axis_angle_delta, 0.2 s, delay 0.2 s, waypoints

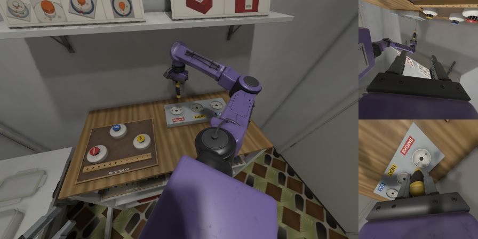R 365 -598 224, 0 0 -100, 100 -4 0, 30. L 396 81 194, 0 -100 -6, 100 0 0, 60. Base. Head -62 49. Camera 85 -69 648, 30 -58 -76, -89 -46 0

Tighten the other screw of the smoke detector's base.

right position: 2.2 3.0 0.3; rotation: 0.00 0.00 1.00 18.2; gripper: 2.0
left position: 0.1 0.0 0.0; rotation: 0.81 0.02 -0.58 0.6
base: 0.0 0.0 0.0
